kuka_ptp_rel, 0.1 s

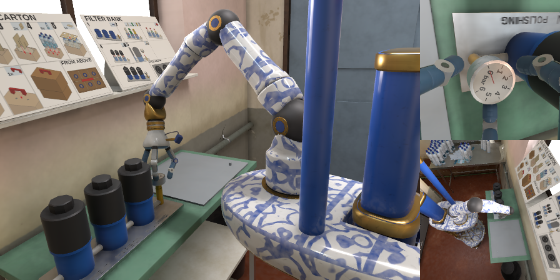R joints 13 42 25 100 2 54 -66, 475 118 111, -25 27 -93, 32 93 19, 61, tips 0 -39 147, 33 20 146, -33 19 146. Torso joints 565. Base. Camera -276 679 541, 64 -70 -32, -75 -66 -5

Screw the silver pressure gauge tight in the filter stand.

PTP_REL {A1 -1.68, A2 2.19, A3 1.17, A4 -3.25, A5 -4.57, A6 4.15, A7 -6.80}
GRIP(60.8)
